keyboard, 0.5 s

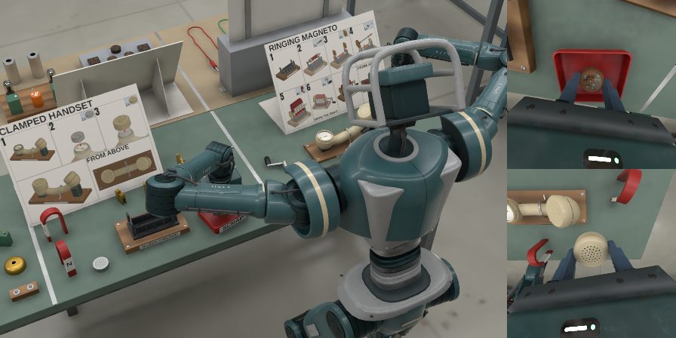R 424 1284 1615, 1 100 0, 78 0 62, 58. L -106 1422 1296, 0 100 0, 90 0 43, 42. Base. Camera 1459, -1 70 71, 100 1 0

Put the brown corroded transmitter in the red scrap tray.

R> x10 L> f14 x10
